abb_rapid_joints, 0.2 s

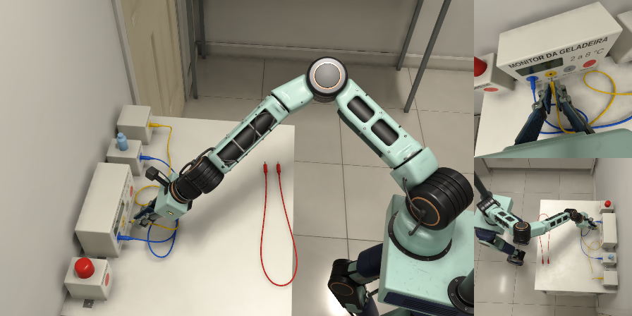R joints -146 -66 -117 97 -110 38 -110, 726 99 67, 64 12 -76, 18 -98 0, 10. Torso joints 361. Base. Camera 295 728 1184, 17 -62 -77, -96 -27 1
MoveAbsJ [-145.9,-66.0,-116.7,97.0,-109.6,38.1,-110.4], vmax, fine, tool0;
g_MoveTo 10.5;
Set_torso [361.0];
Set_base [0.0,0.0,0.0];

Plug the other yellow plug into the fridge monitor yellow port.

MoveAbsJ [-146.1,-66.2,-116.8,96.5,-109.4,38.1,-110.7], vmax, fine, tool0;
g_MoveTo 0.0;
Set_base [0.3,0.0,0.0];
